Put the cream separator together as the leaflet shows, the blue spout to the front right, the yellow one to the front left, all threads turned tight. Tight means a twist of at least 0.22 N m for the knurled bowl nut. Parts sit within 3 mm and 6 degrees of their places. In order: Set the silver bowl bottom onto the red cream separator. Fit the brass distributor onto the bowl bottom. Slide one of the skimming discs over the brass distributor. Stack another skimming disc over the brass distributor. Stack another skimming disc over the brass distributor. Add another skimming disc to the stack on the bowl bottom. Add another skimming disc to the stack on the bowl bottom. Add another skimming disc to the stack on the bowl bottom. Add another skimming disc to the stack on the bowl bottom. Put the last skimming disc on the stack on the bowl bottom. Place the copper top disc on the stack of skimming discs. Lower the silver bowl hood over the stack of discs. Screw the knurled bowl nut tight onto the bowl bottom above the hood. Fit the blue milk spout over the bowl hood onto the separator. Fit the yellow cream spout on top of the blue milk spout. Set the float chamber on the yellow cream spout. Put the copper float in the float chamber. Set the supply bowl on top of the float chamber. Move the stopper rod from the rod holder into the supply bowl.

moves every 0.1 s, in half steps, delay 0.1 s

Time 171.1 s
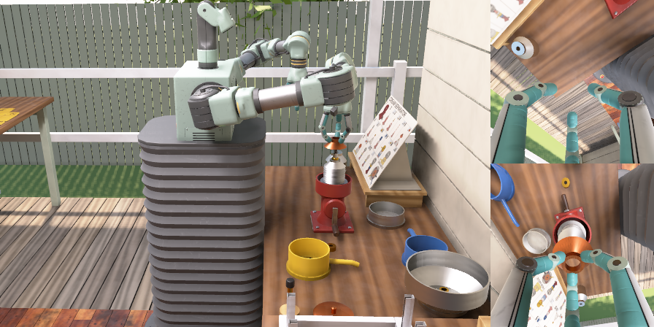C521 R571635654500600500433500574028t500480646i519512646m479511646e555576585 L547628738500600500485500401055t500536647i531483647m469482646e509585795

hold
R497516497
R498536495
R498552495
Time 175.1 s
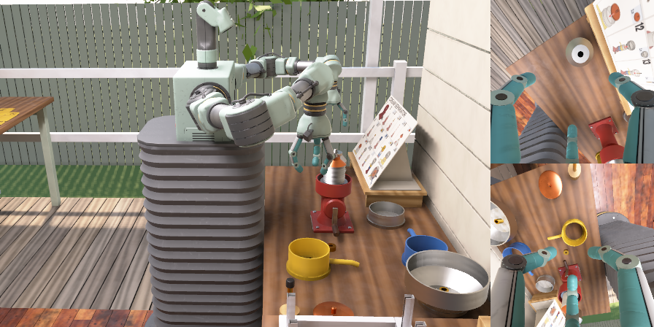C521 R541628572500600500433500574056t500464647i531518647m469518647e497580518 L583656761500600501600500503123t500570647i560465647m440465647e519601790

L526532520500452500500
R498498499 L525532517500452500500
L522534516501452498500
L522534516501454498500
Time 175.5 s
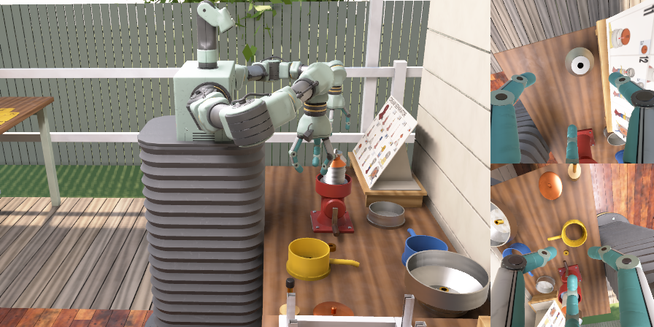C521 R542628572500600500433500574056t500464647i531518647m469518647e497580518 L588662764499600500595500531123t500570647i560465647m440465647e521604788

L520536515501454498500
L521538513500454500500
L517540512500452500500
L515540511500452500500
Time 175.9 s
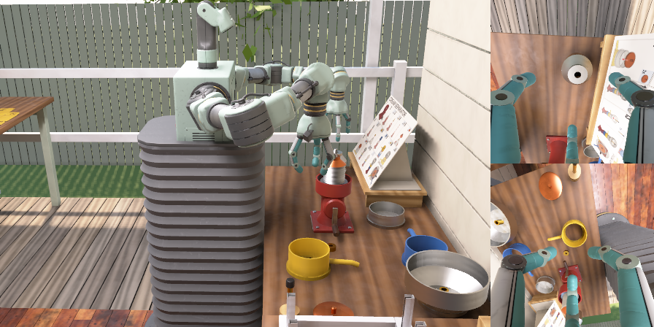C521 R541628572500600500433500574056t500464647i531518647m469518647e497580518 L591669767500600500583500556123t500570647i560465647m440465647e524608786

L513542510501452498500
L509542508501452498500
L508542506501454498500
L503544503500464500500
